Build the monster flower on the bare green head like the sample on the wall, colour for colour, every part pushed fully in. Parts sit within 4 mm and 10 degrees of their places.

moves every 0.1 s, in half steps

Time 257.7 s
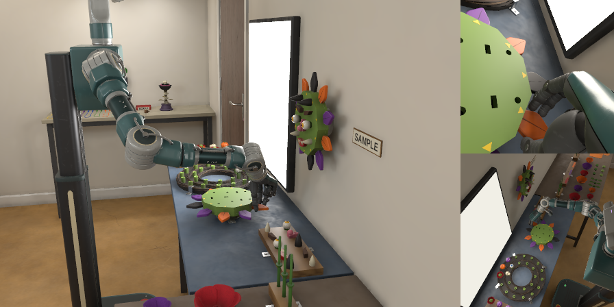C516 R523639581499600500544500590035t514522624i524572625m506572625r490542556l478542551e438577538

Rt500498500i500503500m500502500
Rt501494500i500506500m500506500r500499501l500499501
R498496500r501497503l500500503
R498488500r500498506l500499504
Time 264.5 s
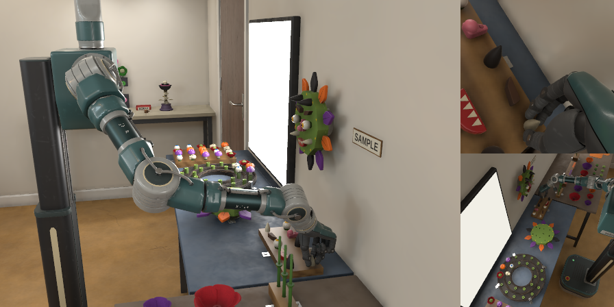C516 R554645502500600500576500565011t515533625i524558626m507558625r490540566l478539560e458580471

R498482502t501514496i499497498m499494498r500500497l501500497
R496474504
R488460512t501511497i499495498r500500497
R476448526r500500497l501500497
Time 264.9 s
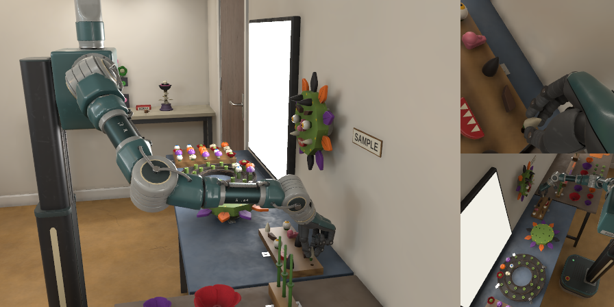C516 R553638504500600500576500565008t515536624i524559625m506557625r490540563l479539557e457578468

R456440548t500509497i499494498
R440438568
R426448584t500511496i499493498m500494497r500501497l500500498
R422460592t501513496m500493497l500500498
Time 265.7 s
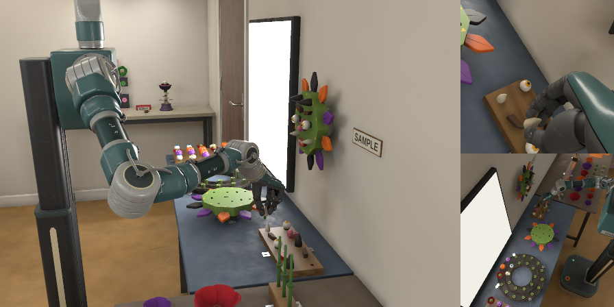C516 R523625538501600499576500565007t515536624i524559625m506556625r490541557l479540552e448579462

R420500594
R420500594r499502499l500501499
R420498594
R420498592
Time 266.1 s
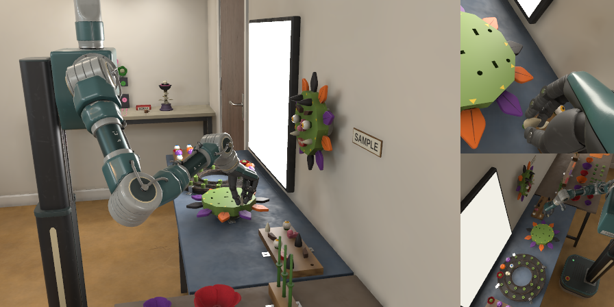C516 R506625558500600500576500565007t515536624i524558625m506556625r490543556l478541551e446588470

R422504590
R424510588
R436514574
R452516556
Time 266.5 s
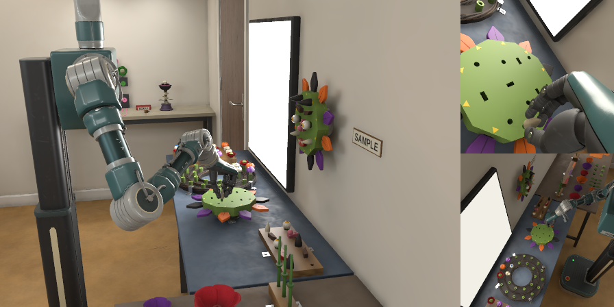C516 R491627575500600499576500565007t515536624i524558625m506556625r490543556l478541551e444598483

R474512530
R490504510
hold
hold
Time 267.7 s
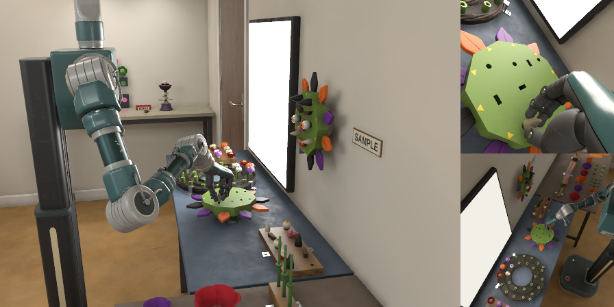C516 R490631577503600500576497565007t515536624i524558625m506556625r490543556l478541551e441601486

R498508502
R498508502
R498508502
R498508500
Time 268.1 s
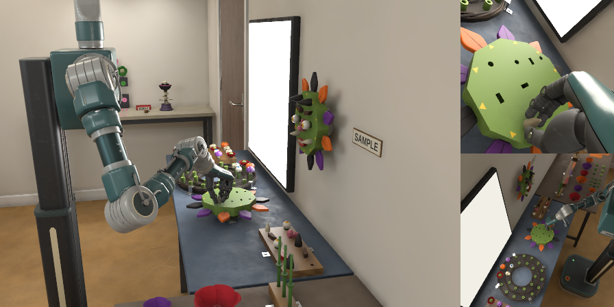C516 R490633577503600500576497565007t515536624i524558625m506556625r490543556l478541551e440601485

R498508500
hold
hold
R498500502
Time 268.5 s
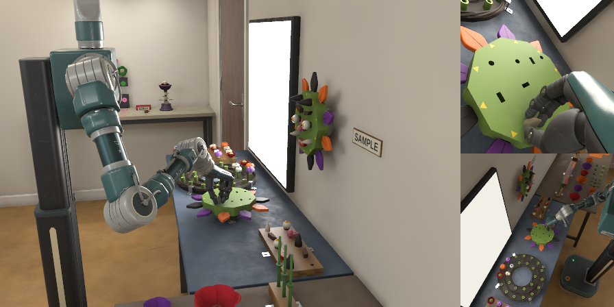C516 R490633577504600500576497565007t515536624i525558625m506556625r490543556l478541551e440601485

hold
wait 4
R498500502t500508498i498496499m500497499
R498498502t500501500i500499500m500499500
Rt500499500i500501500m500501500
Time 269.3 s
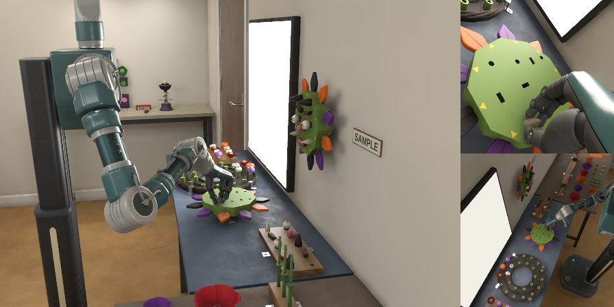C516 R490633578503600500576497565008t515534625i524559625m506556625r490543556l478541551e440601485

Rt500499500i500501500m500502500
Rt500498500i500502500m500503500
Rt500498500i500503500m500503500
Rt500492500i500508500m500509500r500499502l500499502
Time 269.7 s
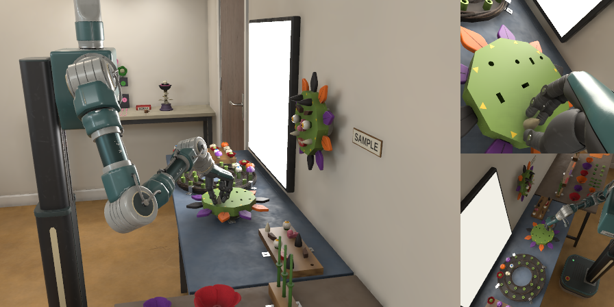C516 R490633578503600500576497565014t515532625i525562625m506559625r490543556l478541551e440601486

R498498500t500494500i500507500r500498506l501498505
R498488500i499504500r500499505l500499504
R500478500r500499503
R512470488500504500500r500500502l500500502
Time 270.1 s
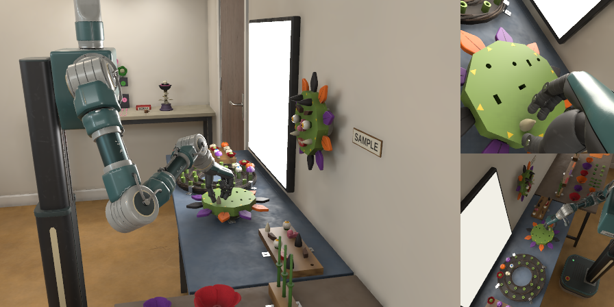C516 R490630577503600500576497565025t515527625i524567625m506567625r490541561l478540555e441601485

R528466472500510500500r500500502
R550474448500516502500r500500502
R568486430500522502500r500500502l501500502
R582494416500528502500r500500502
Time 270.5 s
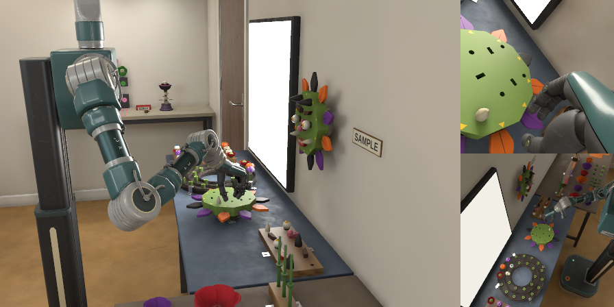C516 R503626565502600500584498554026t515526625i524567625m506567625r490541563l478540557e443597480

R588498412500530500500r500500502
R590500410500528500500l500500502
R588500410500528500500r500499501
R588500408500530502500r500499501
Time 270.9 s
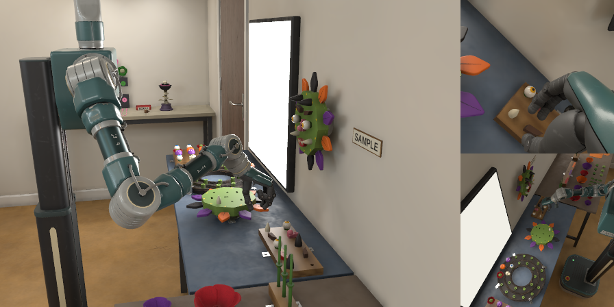C516 R522626545501600500594499535026t515526625i524567625m506567625r490541565l478539559e445592474

R588504410500530502500
R590518410498530500500
R588536412498530500500
R580556418500528500500e518498512
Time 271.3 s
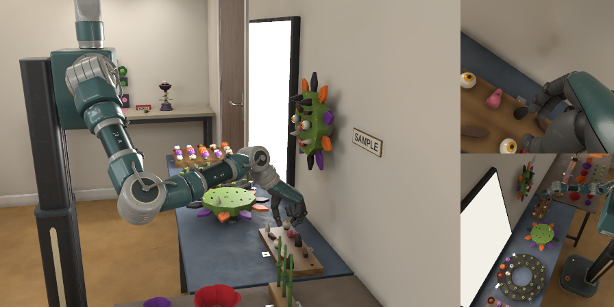C516 R542631525499600500599500513026t515526625i524567625m506567625r490540566l478539560e449589474

R570572428500524500500e518502518
R548570450498516498500
R526558472498508498500
R510532490498504498500
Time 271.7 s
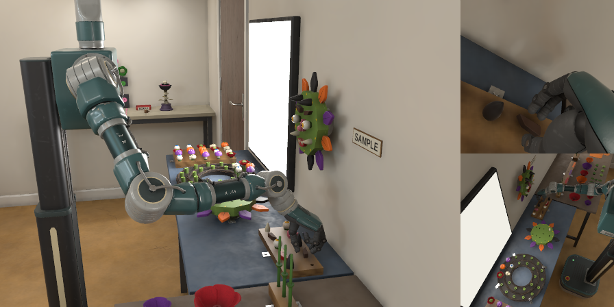C516 R552645515499600500600501503026t515526625i524567625m506567625r490540566l478539560e452590477

hold
hold
hold
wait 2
R496502502t500506500i500495500m501496500
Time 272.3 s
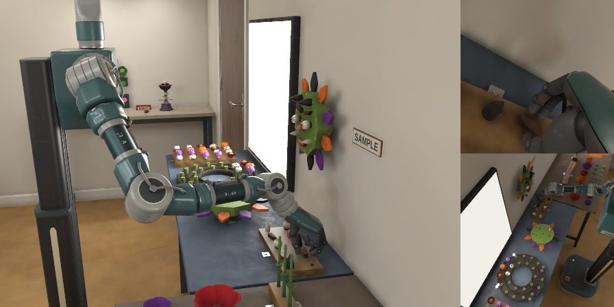C516 R552645515500600500600500502026t515526625i524567625m506567625r490540566l478539560e452591478

R496502502500498500500
R496502500t500506500i500495500m500495500
Rt500506500i500495500m500495500
Rt500505500i500495500m500495500
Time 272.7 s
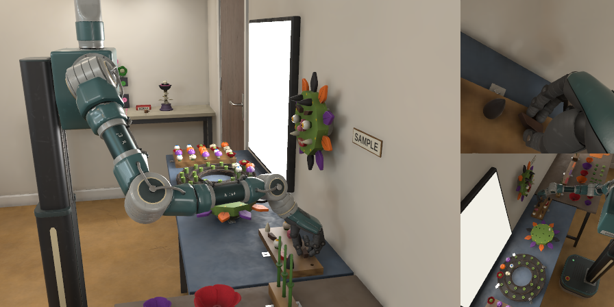C516 R551646515500600500600500503013t515533625i524561625m506561625r490540566l478539560e452591478

R498498502t500506500i500495500m500495500
Rt500501499i500494500m500495500
Rt501507498i500498499m500498499
R498496502t501512496i499496498m499497498r500500498l501500498
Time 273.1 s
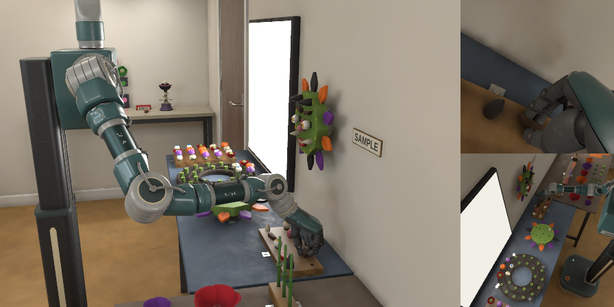C516 R551646515500600500600500503009t515534625i524557626m507558626r490540566l478539560e452590478

R496490502t502518494i498495497m499495497r500500497
R498482502t502516495m499494497l501500497
R496474504i499492498m500493497r500500497
R492460514i499492497r500500497l501500498
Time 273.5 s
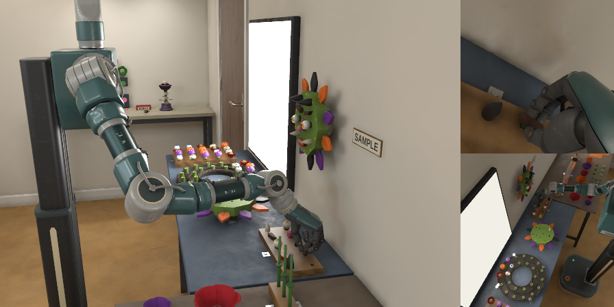C516 R551642515500600500600500503007t515537624i523559626m506559625r490540563l479540557e452590477

R482448530t501514495i499491497l501500498
R470440556r500500497l500500498
R456438578
R448448598i498493498r500501497l500500498
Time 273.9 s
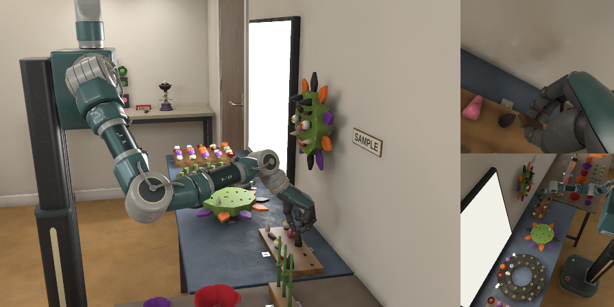C516 R546630526500600500600500503007t515536624i524558625m507559625r490540560l479540554e452590478

R444462606
R442478608r500501498l500501498
R440490608e506524554
R442496608e506524558
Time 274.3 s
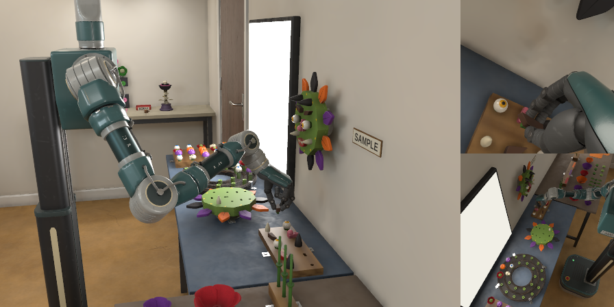C516 R533625549500600500600500503007t515537624i523558626m507559625r490541557l478540552e453596488

R442498608500502500500i499492497r500501499l500501499e504526566
R442500608
R442498608
R442498608m499492496r499502499
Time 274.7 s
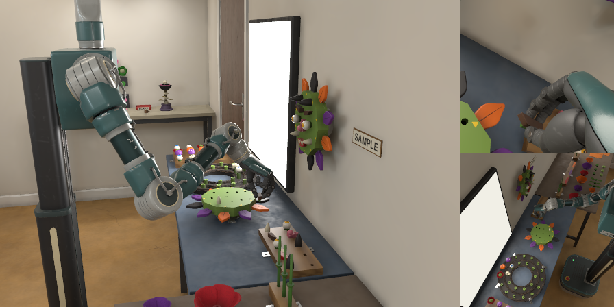C516 R521625572500600500600500502007t515536624i524558625m507559625r490542556l478541551e453601504

R442500606
R444504604e496510578
R446508600e494506576
R454514584e490504564
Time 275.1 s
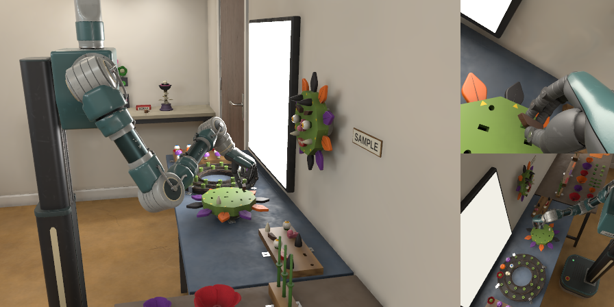C516 R510626594500600500600500502007t515536624i524558625m506559625r490543556l478541551e452604521

R464518564e490504548
R478514536
hold
hold
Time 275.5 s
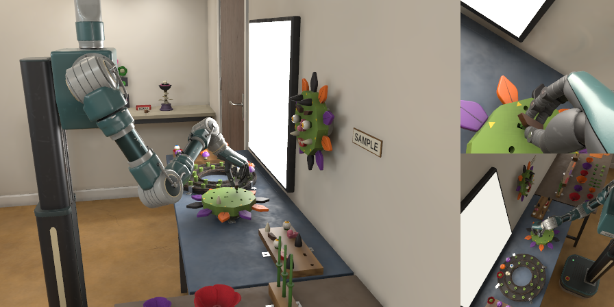C516 R505629603500600499600500502007t515536624i524558625m506558625r490543556l478541551e450604528

hold
hold
hold
R498502502500502498500
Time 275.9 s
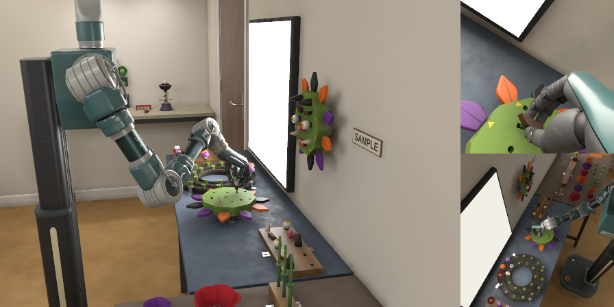C516 R505629603500600500600500502007t515536624i524558625m506558625r490543556l478541551e450604527

R500506504500504498500
R498508504
R498506502
R498506500
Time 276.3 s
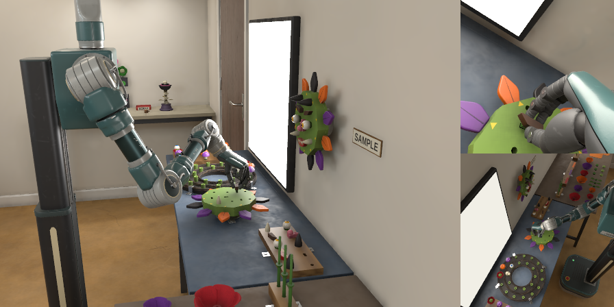C516 R505630603501600500600499500007t515536624i524558625m506558625r490543556l478541551e450605528

R498506500
R498506500
R498506500
R498508500
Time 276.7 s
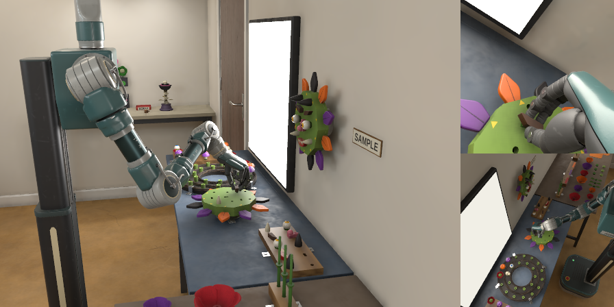C516 R505632603501600500600499500007t515536624i524558625m506558625r490543556l478541551e449605528

R498510502
R498510502
R498506502
R498504502
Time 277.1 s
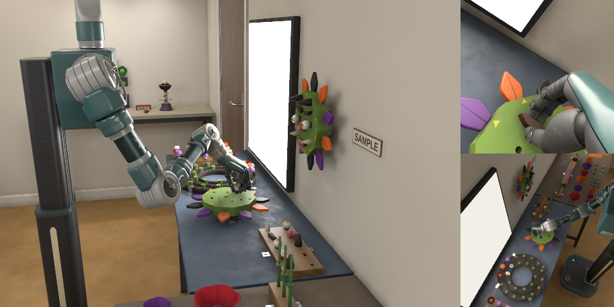C516 R505633603501600500600499500007t515536624i524558625m506558625r490543556l478541551e449605527

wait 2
R498500500t501507498i499496499m500496499
Rt500499500i500499500m500499500
Ri500501500m500501500
Rt500499500i500502500m500502500
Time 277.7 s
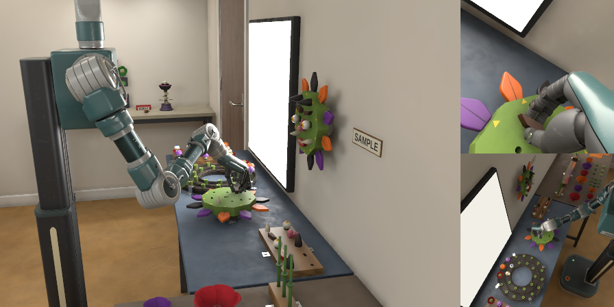C516 R505633603501600500600499500009t514534625i524558626m506559625r490543556l478541551e449605527

Rt500498500i500503500m500503500
Rt500497500i500503500m500503500
Rt500490500i500508500m500508500r500498504l500499502
R498498502t500485500i500510500m500510500l501497503
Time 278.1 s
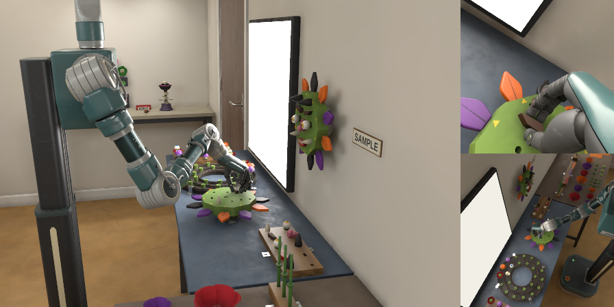C516 R505633603501600500600499500016t514532624i524563626m506564625r490543556l478541552e449605527

R498492502t501485499m500507500r500498507l501498505
R498484500l501499503
R500478496t501500500
R504478486t500504501r500500502l500500502
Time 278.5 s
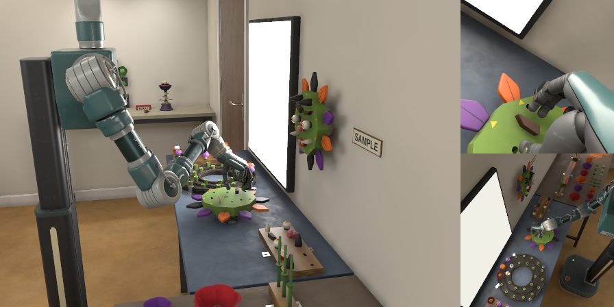C516 R505631603501600500600499500038t515518624i524571626m506571625r490541563l478539556e449605527

R512486460500498500500r500500502
R520494432500496500500r500500502
R530500402500494500500r500500502l501500502e506494408
R538500386500492500500e504488392
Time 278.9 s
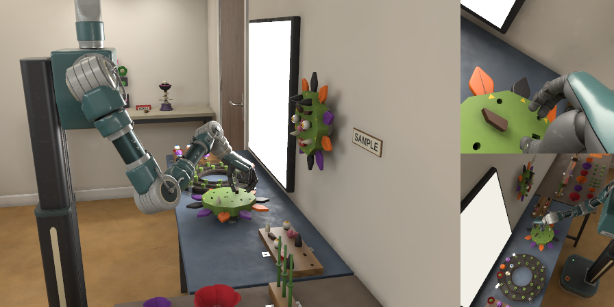C516 R510629589501600500600499503033t515523625i524571626m506571625r490541565l478539558e450605515

R540500378500492500500e498482388
R538500378500492500500e492476392
R538498378500492500500e490470394
R538498380500492500500e488464398
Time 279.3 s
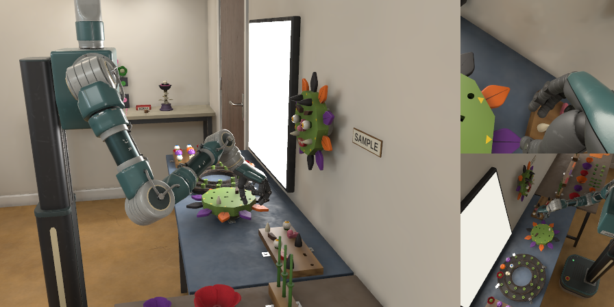C516 R519629562500600500600500509033t515523625i524571626m506571625r490541566l479539559e449600492

R540500380498494500500e486458404
R540502380498494500500e484452410
R540508378500492500500
R538520380500492500500
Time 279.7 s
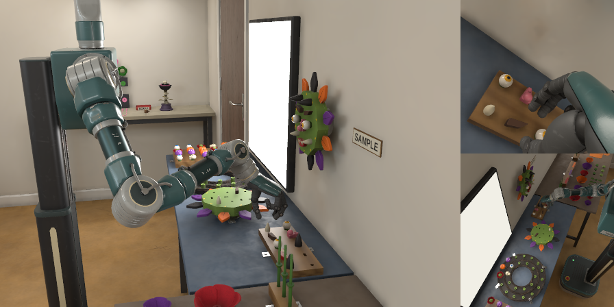C516 R528630536500600500599500515033t515523625i524571626m506571625r490541566l479539559e446590472

R536542388500494500500
R532558404500494500500
R522562432
R510552460500498498500
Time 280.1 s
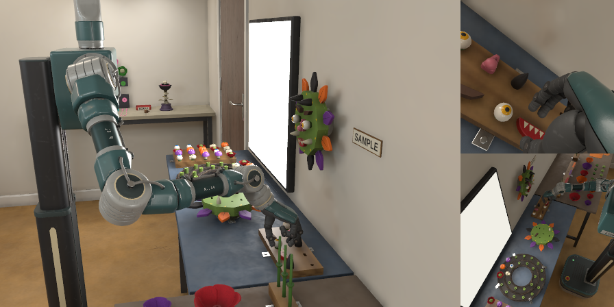C516 R535641515500600500598500519033t515523625i524571626m506571625r490541566l479539559e443584464

R502532484
hold
hold
hold
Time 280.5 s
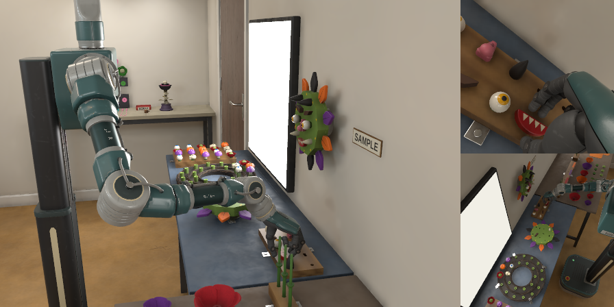C516 R536645513500600500598500519033t515523625i524571626m506571625r490541566l479539559e442585464

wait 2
R498500502t500506500i500494500m500495500
R496502502498500500500
R496502500t500506500i500494500m500495500
Rt500506500i500493500m500495500
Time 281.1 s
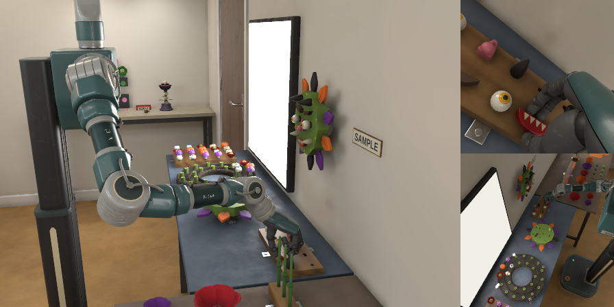C516 R536645513500600499598500519023t515528625i524565626m506566625r490541566l479539559e442585464

Rt500505500i500494500m500495500
Rt500503500i500493500m500495500
Rt500504499i500496499m500498499
Rt500510497i499494498m500497498r500500498l500500499
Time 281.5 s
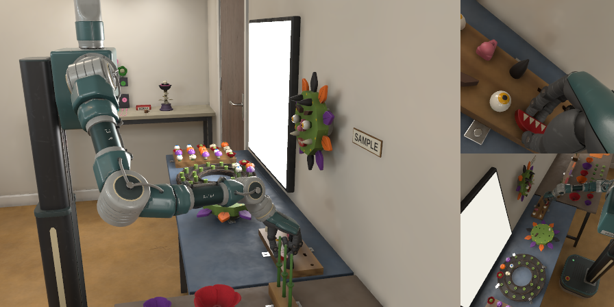C516 R536645512500600499598500519018t515529625i524562627m506563626r490541566l479539559e442585464

R496496502t501516495i498493497m500494497r500500497l501500497
R498490502t501516495i498492497
R498482502r500500497l501501497
R496472504i499491497m499493497r500500497l501500497
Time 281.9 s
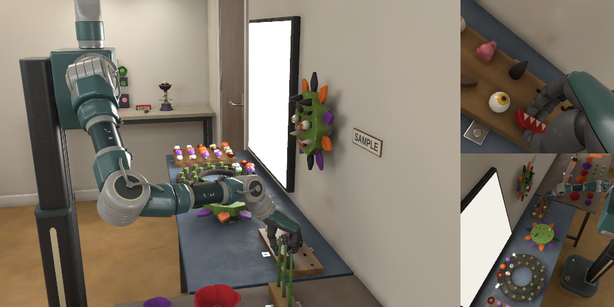C516 R536644512500600499598500519016t515531625i524562626m507563625r490541563l479539556e442584464

R484458514t502514495
R468444528r500500497l500500498
R444434548
R422430566500500502500
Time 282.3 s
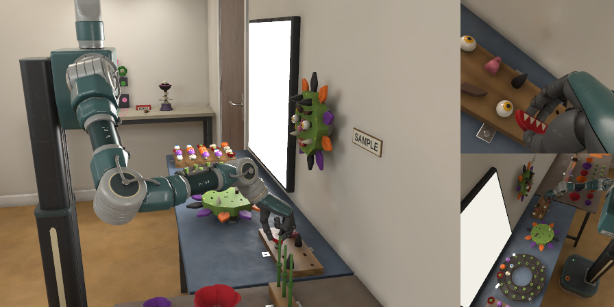C516 R529633518501600499598500519016t515531624i524561626m506563625r490540560l479539554e440582461

R410430580r500501497l500501498e494502498
R408434588e500512510
R412446592e506526528
R418460592e510538544
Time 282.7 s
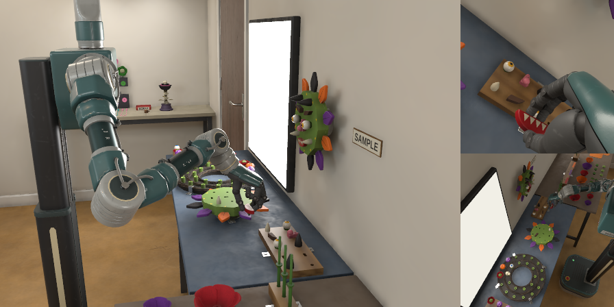C516 R510619536500600499598500519016t515531624i524561626m506563625r490541557l479540552e440585463

R424476592r500501499l500501499e512548558
R430488594e512552570
R438496596e512550580
R446500598500500500500e514546586
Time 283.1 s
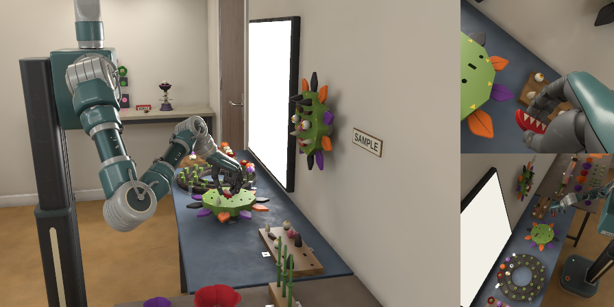C516 R495616555500600499598500519016t515531624i524561626m506563625r490542556l478541551e442596478

R452504598
R458510598
R464528598
R468544594
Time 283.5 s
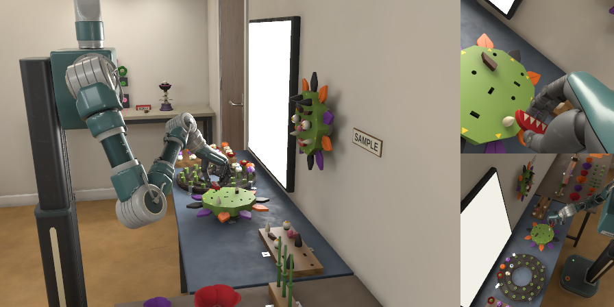C516 R487619577500600499598500519016t515531624i524561626m506563625r490542556l478541551e443605498

R474550580
R480548562e492512542
R488530534
R496510512
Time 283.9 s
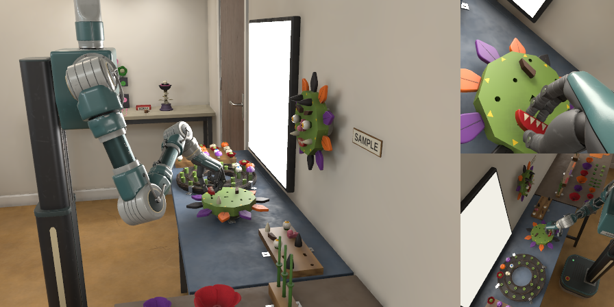C516 R483628590500600499598500519016t515531624i524561626m506563625r490542556l478541551e442608508

hold
Rt503515496r499501499
hold
R500504502500504500500
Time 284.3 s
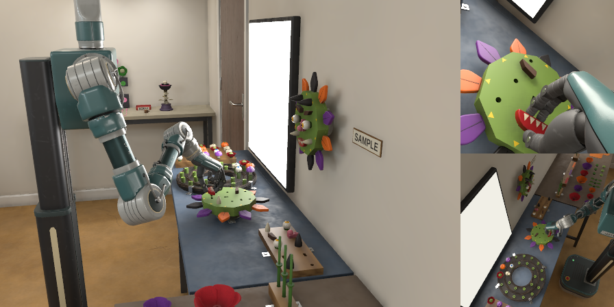C516 R483628590500600499598500519016t515531624i524561626m506563625r490543556l478541551e441608508

R500508504500508500500
R498508504
R498506504500502500500
R498506502
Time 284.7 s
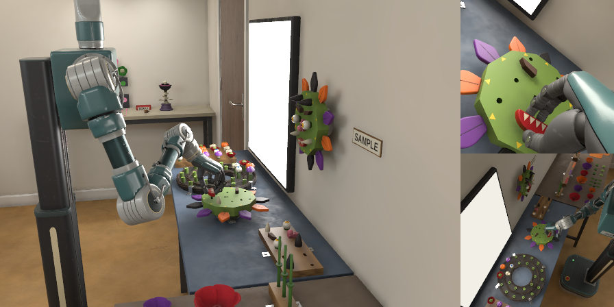C516 R483630590500600499599500516016t516531624i524561626m506563625r489543556l478541551e441608509

R498506502
R498508500
R498508500
R498508502
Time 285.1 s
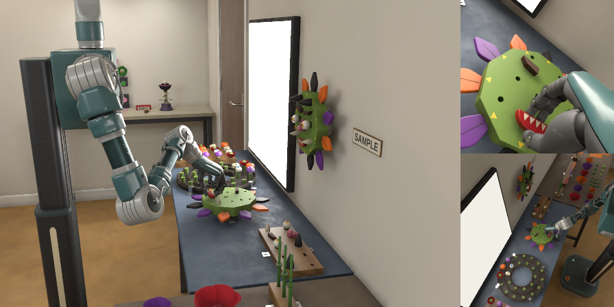C516 R483632590500600499599500515016t516531624i524561626m506563625r489543556l478541551e440608509

R498508502
R498508502
R498508502
hold
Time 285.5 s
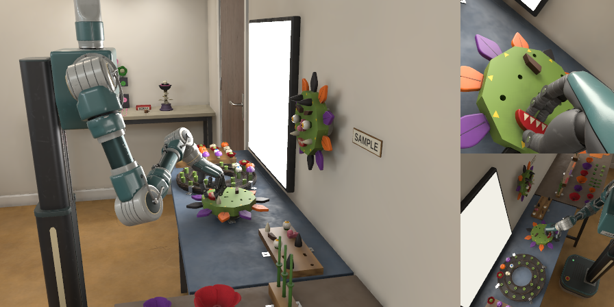C516 R483634590500600500599500515016t515531624i524561626m506562625r489543556l478541551e439608509

hold
Rt502512497i498493498m500496499
R498500502t501505499i499497499m500498499
Rt500499500i500501500m500501500
Rt500499500m500501500
Rt500498500i500502500m500502500
Rt500498500i500502500m500503500
Rt500495500i500507500m500505500r500500501l500500501
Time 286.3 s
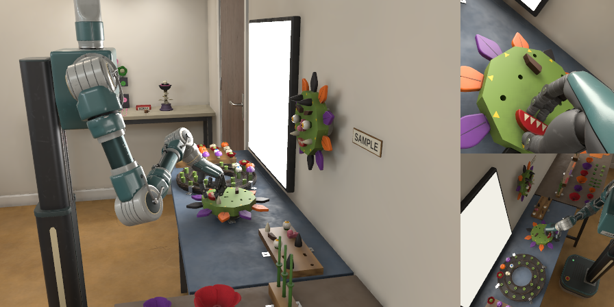C516 R483634590500600500599500515021t515528625i524563626m506565625r489543556l478541551e439608509

R498498500t500494500i500510500m500506500r500499504l500499503
R498490500i500510499r501497505l501497504
R498478498t500498499i500504499r500498506l501498505
R504466490500494500500i500499500r500499503l501499503
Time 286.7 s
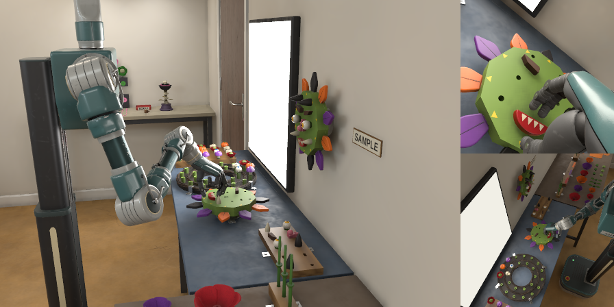C516 R483631590500600499599500515035t515522624i524573625m506571625r490540561l478539555e440608509

R512462476500488500500r500500502
R524472452500478500500r500500502l500500502
R534484434500468500500e526462404
R546494422500462500500t500500501r500500502e526448384
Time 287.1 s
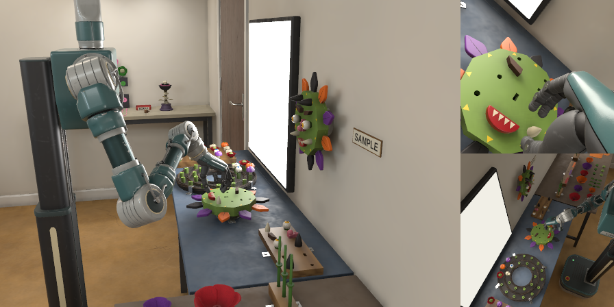C516 R488626580500600499595501531033t515523624i524571625m506571625r490540564l478539557e444604496

R552498418500460498500r500500502l501500502e520438384
R558500420500460500500r500500502e516432390
R564498422500460500500e518424402
R572498424502460500500
